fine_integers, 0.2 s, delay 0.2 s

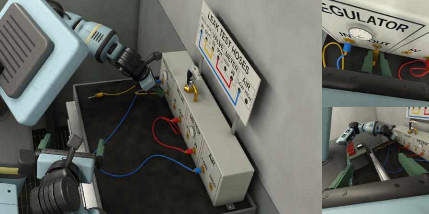R 267 -153 344, 28 91 -29, 95 -31 -5, 110. L 638 303 53, 63 0 -78, -1 -100 0, 14. Camera 203 -826 1072, 27 69 -67, 95 -29 9
26741,-15322,34389,-16919,-11855,-12106,11000,63838,30255,5342,29616,-146,10454,1367

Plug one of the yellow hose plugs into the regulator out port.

26869,-15305,34367,-16927,-11846,-12097,11000,66129,30304,5658,29451,-133,10812,0
